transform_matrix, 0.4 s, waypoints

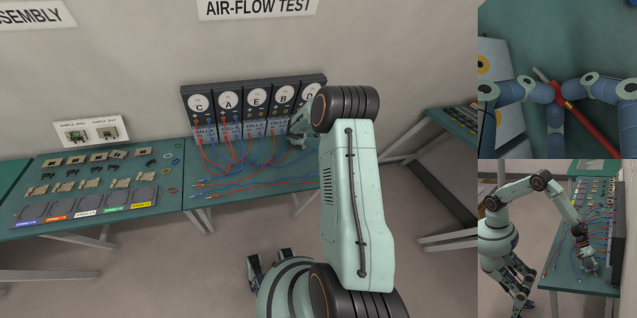R 608 -256 9, 39 -48 -79, -50 61 -62, 10, tips 0 -12 131, 13 5 132, -13 5 133. Base. Head -10 54. Camera 46 197 692, 58 -10 -81, -17 -98 0
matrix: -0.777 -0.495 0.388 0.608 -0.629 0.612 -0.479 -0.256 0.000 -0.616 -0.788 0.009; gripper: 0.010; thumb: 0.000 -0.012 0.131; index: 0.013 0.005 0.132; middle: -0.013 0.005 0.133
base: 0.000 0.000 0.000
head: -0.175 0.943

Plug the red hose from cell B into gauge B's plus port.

matrix: -0.778 -0.494 0.389 0.608 -0.628 0.612 -0.480 -0.256 -0.001 -0.618 -0.786 0.022; gripper: 0.000; thumb: 0.000 -0.011 0.132; index: 0.007 0.004 0.130; middle: -0.007 0.004 0.130
head: -0.177 0.940
